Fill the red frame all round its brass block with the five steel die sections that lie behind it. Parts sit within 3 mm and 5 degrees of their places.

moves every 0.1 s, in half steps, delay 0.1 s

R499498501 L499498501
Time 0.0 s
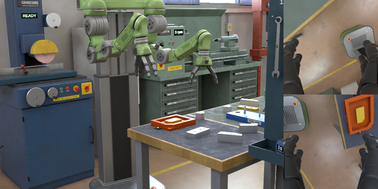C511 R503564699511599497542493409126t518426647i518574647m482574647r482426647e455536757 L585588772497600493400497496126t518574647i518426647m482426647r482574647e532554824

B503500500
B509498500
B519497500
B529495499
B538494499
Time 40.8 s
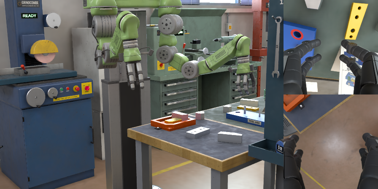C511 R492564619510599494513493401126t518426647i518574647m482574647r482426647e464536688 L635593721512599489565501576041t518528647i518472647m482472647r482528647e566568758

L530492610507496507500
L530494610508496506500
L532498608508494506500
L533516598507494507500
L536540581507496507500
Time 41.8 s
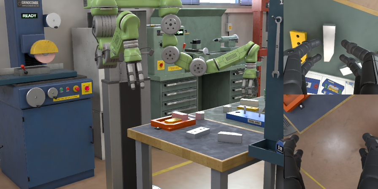C511 R492564619509599494513493401126t518426647i518574647m482574647r482426647e464536688 L649606761500600499560501580041t518528647i518472647m482472647r482528647e576566769

L497504500
hold
hold
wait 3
L496496501
hold
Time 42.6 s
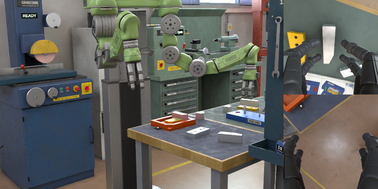C511 R492564619509599494513493401126t518426647i518574647m482574647r482426647e464536688 L649608761500600500560500580041t518528647i518472647m482472647r482528647e576567769

hold
hold
L497502500
L497504497
L496506496
L496510496
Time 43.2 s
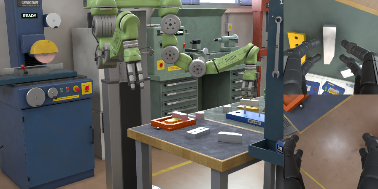C511 R492564619509599494513493401126t518426647i518574647m482574647r482426647e464536688 L649608761500600500560500580041t518528647i518472647m482472647r482528647e575567769

L496516496
L497518497
L497516500
L497514500500500500500t500496500i500503500m500503500r500497500
L499510501t500494500i500505500m500505500r500495500
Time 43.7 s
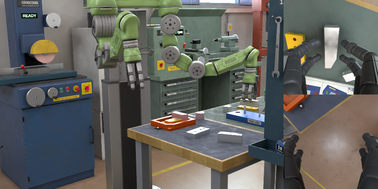C511 R492564619509599494513493401126t518426647i518574647m482574647r482426647e464536688 L649612760500600500560500580041t518528647i518472647m482472647r482528647e575570769

L499506501t500494500i500505500m500505500r500495500
Lt500494500i500505500m500505500r500495500
Lt500494500i500505500m500505500r500495500
Lt500499500i500505500m500505500r500495500
Li500502500m500505500r500495500
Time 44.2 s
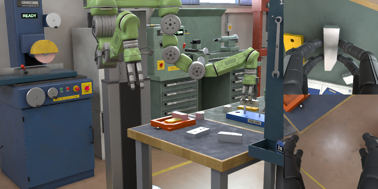C511 R492564619509599494513493401126t518426647i518574647m482574647r482426647e464536688 L649614760500600500559500580026t518521647i518478647m482478647r482522647e574570769

Lt500491497i500510497m500510497r500490497
Lt500477490i500528487m500528487r500472487
Lt500466482i500543474m500542474r500457473
Lt500464479i500546469m500546469r500454469
hold
L497488500m500545470r500455470
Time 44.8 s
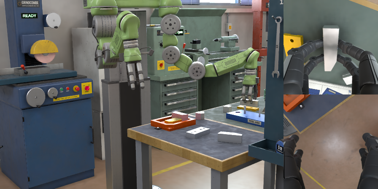C511 R492564619509599494513493401126t518426647i518574647m482574647r482426647e464536688 L649614760500600500560500580021t518518646i518481646m482481646r482518646e574570769

L496476498
L494454497t500466480
L489436494500502500500
L471422478500514500500
L453422459500526500500
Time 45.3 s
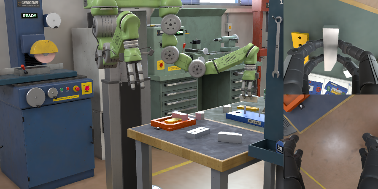C511 R492564619509599494513493401126t518426647i518574647m482574647r482426647e464536688 L647606759499600500561500579021t518518646i518481646m482481646r482518646e574567768

L442440439499532499500
L437462425500534500500
L435480418500534500500
L437488414500534500500
L438492412499534501500
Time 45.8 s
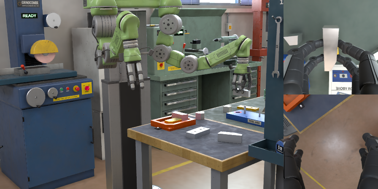C511 R492564619509599494513493401126t518426647i518574647m482574647r482426647e464536688 L632596740500600500581499558021t518518646i518481646m482481646r482518646e565561765

L438492412499534501500
L438492415499534501500
L435494415499534501500
L434492417500534500500
L431494419500534500500
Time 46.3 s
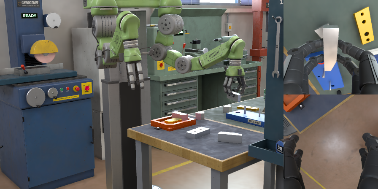C511 R492564619509599494513493401126t518426647i518574647m482574647r482426647e464536689 L616596717500600501595500530021t518518646i518481646m482481646r482518646e558560760

L428494422497534500500
L425494425497534500500
L424492429499534501500
L422492430499534501500
L417492433499534501500
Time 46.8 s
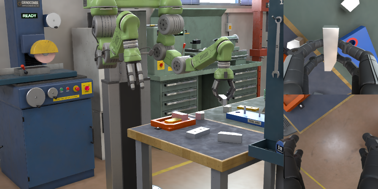C511 R492564619509599494513493401126t518426647i518574647m482574647r482426647e464536689 L597596697500600501600500499021t518518646i518481646m482481646r482518646e553560755

L415492437499532501500
L412494443499532501500
L409494446499534501500
L406494451499534501500
L405492456499534501500
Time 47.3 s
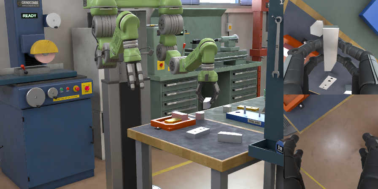C511 R492564619509599494513493401126t518426647i518574647m482574647r482426647e464536689 L574596680500600501595500469021t518518646i518481646m482481646r482518646e549560749

L403492463497534500500
L400492468499534501500
L397494477500532500500
L397494482500532500500
L398496492499532501500
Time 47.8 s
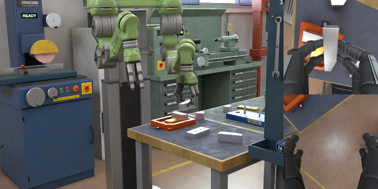C511 R492564619509599494513493401126t518426647i518574647m482574647r482426647e464536689 L547596671501600501581500441021t518518646i518481646m482481646r482518646e542560744

L404498501499532501500
L418506510499528501500
L437510513499522501500
L464514512500512503500
L484512510500506503500
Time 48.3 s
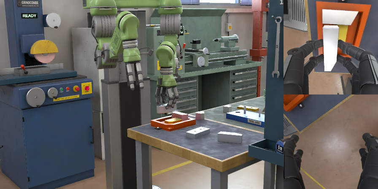C511 R492564619510599494513493401126t518426647i518574647m482574647r482426647e464536689 L526599672501600500564500423021t518518646i518481646m482481646r482518646e535562744

hold
L500496503
hold
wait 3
L501496504
Lt500467481i500546469m500546469
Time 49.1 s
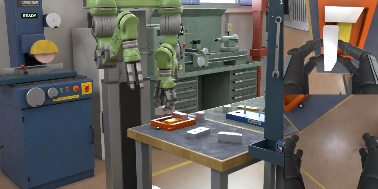C511 R492564619510599494513493401126t518426647i518574647m482574647r482426647e464536689 L525601672500600500563500422021t518518646i518481646m482481646r482518646e535563744

L503494503
hold
hold
hold
L500496503
L500502503
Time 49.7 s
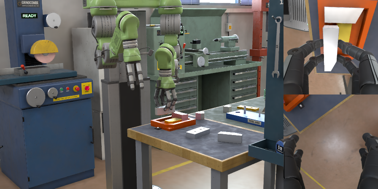C511 R492564619510599494513493401126t518426647i518574647m482574647r482426647e464536689 L525601672500600500563500422021t518518646i518481646m482481646r482518646e535564745

L500504503
L500504503499502499500e499502501
L500506503e499498501
L501506504e499498501
L501506504e500498500
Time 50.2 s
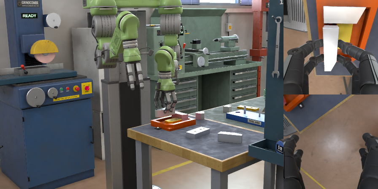C511 R492564619510599494513493401126t518426647i518574647m482574647r482426647e464536689 L525604672500600500562500422021t518518646i518481646m482481646r482518646e535565745

L500504503e500498500
L501504504e501498501
L503504506e503500503
L504504504e501502501
L501504504e500502500
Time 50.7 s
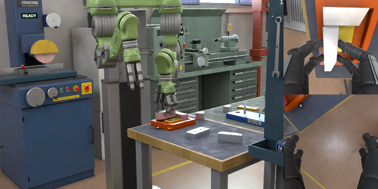C511 R492564619510599494513493401126t518426647i518574647m482574647r482426647e464536689 L525607673500600500562500422021t518518646i518481646m482481646r482518646e535565746

L500504503e500502500
L500506503e501502499
L500506503
L501506504
L500506503
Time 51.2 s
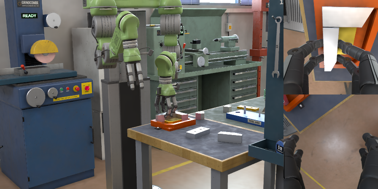C511 R492564619510599494513493401126t518426647i518574647m482574647r482426647e464536689 L526610673500600500562500422021t518518646i518481646m482481646r482518646e535567747

L501504501
L501502501
hold
hold
hold
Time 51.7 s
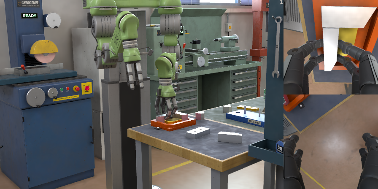C511 R492564619510599494513493401126t518426647i518574647m482574647r482426647e464536689 L526611673500600500562500422021t518518646i518481646m482481646r482518646e535567747

L500504503t500474488i500537480m500537480r500464480
L500502503t500491497i500514495m500514495r500486495
Lt500501500i500500501m500500501r500500501
Lt500501500i500499500m500499500r500501500
L500500503t500501500i500499500m500499500r500501500
Lt500502499i500499499m500499499r500502499
L500494503t500505500i500495500m500495500r500505500
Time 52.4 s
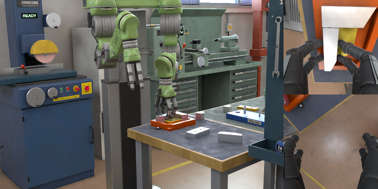C511 R492564619510599494513493401126t518426647i518574647m482574647r482426647e464536688 L526611673500600500562500422027t518521646i518478647m482478647r482521647e535567747

L500488503t500508500i500492500m500492500r500508500
L500476503i500494500m500494500
L500466503i500497500r500504500
L500464503
L500466503
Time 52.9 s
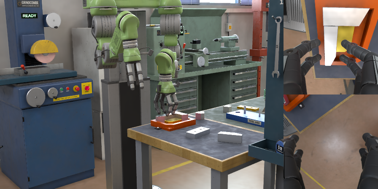C511 R492564619510599494513493401126t518426647i518574647m482574647r482426647e464536688 L526606673500600500562500422042t518529646i518471646m482471646r482528646e535565747

L500472503
L501482501
L501492501
hold
L500498503
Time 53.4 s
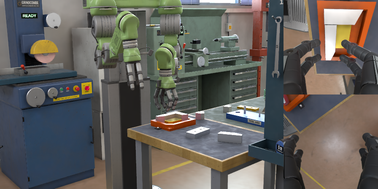C511 R492564619510599494513493401126t518426647i518574647m482574647r482426647e464536688 L526601673500600500562500422042t518529646i518471646m482471646r482529646e535562746

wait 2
B500495501
B501486504
B501475507
B502466510
B502457512
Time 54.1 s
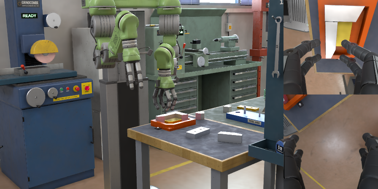C511 R490564617509599494514493401126t518426647i518574647m482574647r482426647e460536686 L523601671500600499563500422042t518529646i518471646m482471646r482529646e531562744

B503450514
B503445516
B503442517
B503440518
B503440518
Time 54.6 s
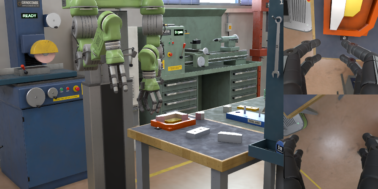C511 R474564603510599495519493402126t518426647i518574647m482574647r482426647e442536670 L504601659500600500567500426042t518529646i518471646m482471646r482529646e509562732

B503441517
B503445516
B503450514
B503457512
B502465510
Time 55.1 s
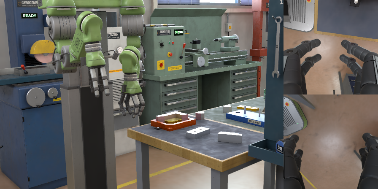C511 R457564587510599496525493403126t518426647i518574647m482574647r482426647e422536652 L484601644501600500572500430042t518529646i518471646m482471646r482529646e485562718

B501474508
B500484505
hold
hold
hold
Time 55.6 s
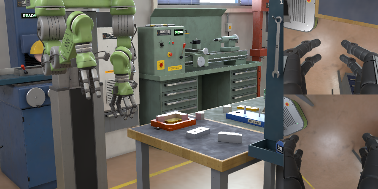C511 R452564580511599496527493404126t518426647i518574647m482574647r482426647e414536645 L477601638500600500573500432042t518529646i518471646m482471646r482529646e476562713

hold
hold
hold
hold
hold
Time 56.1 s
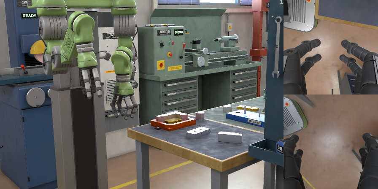C511 R452564580510599496527493404126t518426647i518574647m482574647r482426647e414536645 L478601639500600500573500432042t518529646i518471646m482471646r482529646e476562712

hold
L501498502t500501500i500499500m500499500r500501500
L501490494496500501500
L504482485490500500500e499494496
L526480472483500497500e508498497
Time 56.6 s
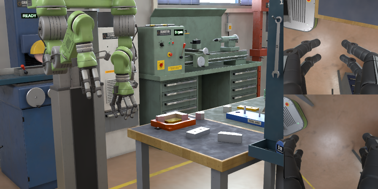C511 R452564580510599496527493404126t518426647i518574647m482574647r482426647e414536645 L478600638500600499573499432043t518529646i518471646m482471646r482529646e476562712

L551484462478500496500
L583490458472500495500
L610492462467500491500
L624494471466500487500
L632496478467500481500
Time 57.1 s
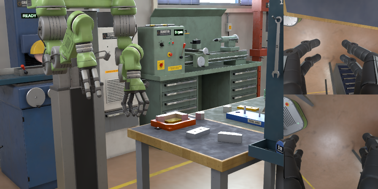C511 R452564580510599496527493404126t518426647i518574647m482574647r482426647e414536645 L494597627504597478573482434043t518530646i518470646m482470646r482529646e480565712

L636496492471500479500
L638494505474498477500
L637496524480496475500
L634498540487496475500
L627498559497496478500
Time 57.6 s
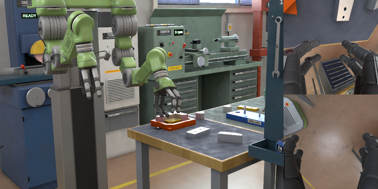C511 R452564580510599496527493404126t518426647i518574647m482574647r482426647e414536645 L531595625521587456567454442044t518530646i518470646m482470646r482530646e486571717

L622500576506496481500
L616500585510494483500
L611500591511494485500
L607500593512494486500
L604500596514496485500
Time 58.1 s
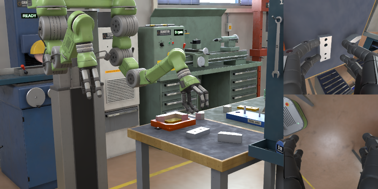C511 R452564580510599496527493404126t518426647i518574647m482574647r482426647e414536645 L563595644536584460561446442044t518530646i518470646m482470646r482529646e492572722

L601500598515496487500
L595498600516494491500
L585500604518494497500
L573500607520496503500
L557502612522498511500
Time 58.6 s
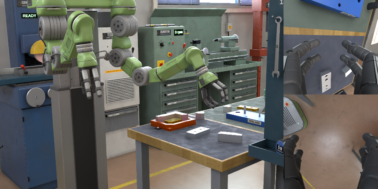C511 R452564580510599496527493404126t518426647i518574647m482574647r482426647e414536645 L590595670544585472560449438044t518530646i518470646m482470646r482529646e500570725

L545502613525498519500
L533502606523498525500
L524502600520498528500
L521504595517500532500
L519506587515500531500
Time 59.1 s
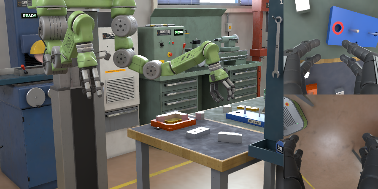C511 R452564581510599496527493404126t518426647i518574647m482574647r482426647e414536645 L601597699528596490567473431044t518530646i518470646m482470646r482529646e514561728

L523514577511500529500
L523524567508500526500
L520532552507500520500
L514536534504500512500
L507530517
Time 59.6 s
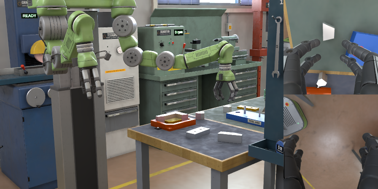C511 R452564581510599496527493404126t518426647i518574647m482574647r482426647e414536645 L607603719502600499570498429044t518530646i518470646m482470646r482530646e529551731

L502520506
L498510501
hold
L496498501500500500500
hold
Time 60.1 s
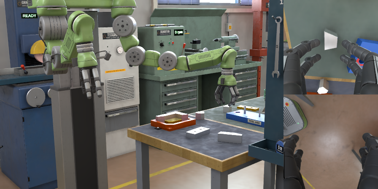C511 R452564581510599496527493404126t518426647i518574647m482574647r482426647e414536645 L608608721500600500570500429044t518530646i518470646m482470646r482530646e532552732

L498498501
hold
L496500498
L493504497
L493510497
L495516496500502500500
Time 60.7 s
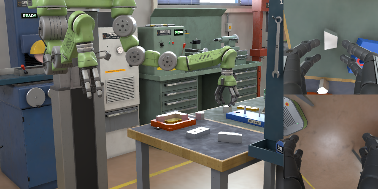C511 R452564581510599496527493404126t518426647i518574647m482574647r482426647e414536645 L608609721500600500570500429044t518530646i518470646m482470646r482530646e531552732

L496520498
L497518500t500498500i500502500m500502500r500498500
L498514501t500492500i500508500m500508500r500492500
L498508501t500489500i500512500m500512500r500488500
Lt500489500i500512500m500512500r500488500
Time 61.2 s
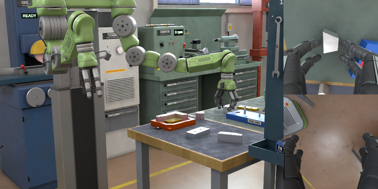C511 R452564581510599496527493404126t518426647i518574647m482574647r482426647e414536645 L607614720499600500570500428038t518527646i518473646m482473646r482527646e531554732

L496498501t500489500m500512500r500488500
Lt500494497i500510496m500507497r500492497
Lt500481491i500529486m500523488r500477488
Lt500470482i500544472m500535475r500465475
Lt500466480i500547469m500532476r500468476
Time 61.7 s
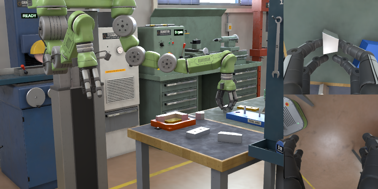C511 R452564581510599496527493404126t518426647i518574647m482574647r482426647e414536645 L607614720500600500570500428025t518520646i518479647m482492643r482508643e531554732

Lt500465480i500548468m500531478r500469478
Li500548469m500530480r500470480
hold
Lt501466481r500470479
hold
hold
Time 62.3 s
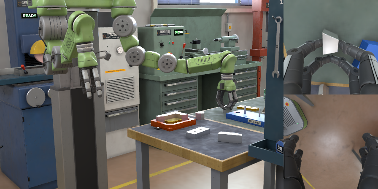C511 R452564581510599496527493404126t518426647i518574647m482574647r482426647e414536645 L607614720499600500570500428023t518519646i518479646m482495641r482505641e531555732

hold
hold
L496494498
hold
L494494499
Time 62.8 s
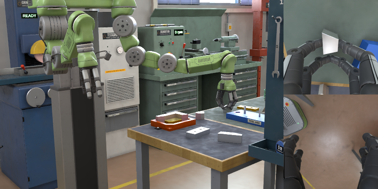C511 R453564581510599496527493404126t518426647i518574647m482574647r482426647e414536645 L607614720499600500570500428023t519519646i518479646m482495641r482504641e531554732

hold
hold
L498486501
L497474500
L493456497502498499500
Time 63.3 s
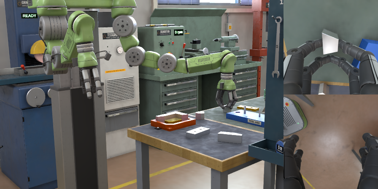C511 R453564581510599496527493404126t518426647i518574647m482574647r482426647e414536645 L607613720499600499570500428023t519519646i518479646m482495641r482504641e531554732

L486440490502496499500
L469434477500484500500
L451440466500472500500
L436456454500464500500
L429470447500462500500
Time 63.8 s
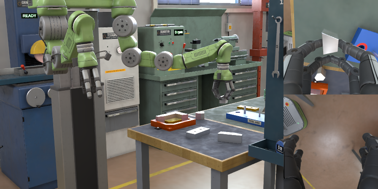C511 R452564581510599496527493404126t518426647i518574647m482574647r482426647e414536645 L600599715501600500579499439023t519519646i518479646m482495641r482504641e526551730

L424484444501462502500
L424492444501462502500
L425496443500462503500
L424498444500462503500e454510486
L422498442501462502500
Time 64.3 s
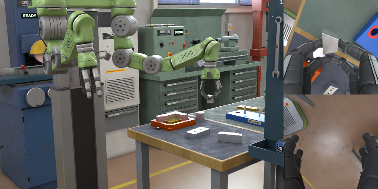C511 R452564581510599496527493404126t518426647i518574647m482574647r482426647e414536645 L581596700500600500595499470023t519519646i518479646m482495641r482504641e513556726

L422498442500462500500
L424500444498462501500t499466481i501548469m500530479
L424500444498462501500i501548469
L424498444501462502500i501548469
L424498444501462502500i501548469
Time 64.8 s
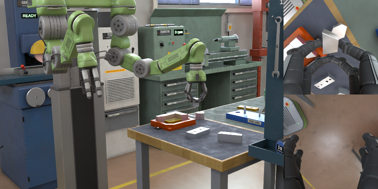C511 R452564581510599496527493404126t518426647i518574647m482574647r482426647e414536645 L561596684501600500600499504023t518519646i518479646m482495641r482505641e501560724

L426498444498462501500i501548469
L425498445498464501500i501548469
L425498445500464503500i501548469
L426500444500462503500i501548469
L428502446498464501500i501548469
